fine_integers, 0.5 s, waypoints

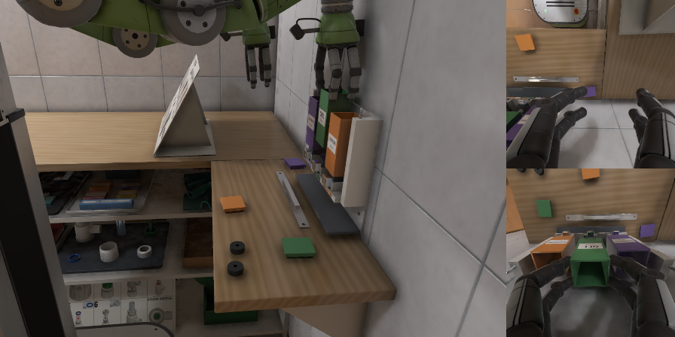R 606 13 267, 11 -1 -99, 0 100 -1, 51, tips 18 -33 146, 18 33 146, -18 33 146, -18 -33 146. L 481 250 247, 11 0 -99, 1 100 0, 72, tips 18 75 146, 18 -13 147, -18 -13 147, -18 70 147. Base. Camera 344 -684 404, 12 91 -40, 99 -12 2
60640,1336,26669,-57,30360,-87,5072,1837,-3345,14615,1842,3328,14602,-1842,3313,14592,-1842,-3345,14627,48116,24970,24721,215,30339,43,7198,1821,7516,14552,1842,-1283,14675,-1842,-1315,14654,-1842,7036,14661,0,0,0

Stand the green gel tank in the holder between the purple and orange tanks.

60587,1342,23608,-41,30294,-83,3585,1837,-2184,14360,1842,1524,14201,-1842,1506,14191,-1842,-1496,14180,48113,24971,24720,216,30339,50,7149,1861,7527,14575,1842,-1261,14643,-1842,-1305,14659,-1842,6963,14631,0,-12,-1
